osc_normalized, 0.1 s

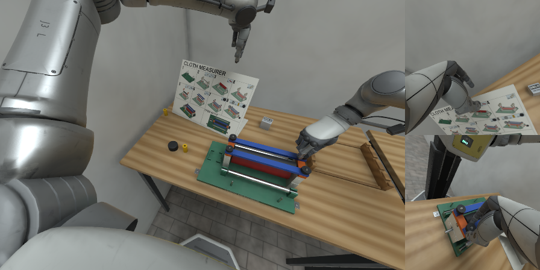R 516 -206 140, 0 -1 -100, -58 81 0, 8, tips 16 33 134, 18 68 135, 7 48 69, -11 45 61. L 765 107 341, 0 0 -100, -100 -1 0, 24, tips 14 -23 134, 16 -79 136, 7 -47 80, -11 -43 71. Base. Camera 131 27 542, 63 24 -73, 35 -94 0

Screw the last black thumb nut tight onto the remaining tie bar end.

[0.000, 0.000, 0.000, 0.003, -0.005, -0.057, 1.00, 0.000, 0.000, 0.000, 0.000, 0.000, 0.000, 0.000, 0.000, 0.000, 0.000, 0.000, 0.000, 0.000, 0.000, 0.000, 0.000, 0.000, 0.000, 0.54, 0.000, 0.000, 0.000, 0.000, 0.000, 0.000, 0.000, 0.000, 0.000, 0.000, 0.000, 0.000, 0.000, 0.000, 0.000]
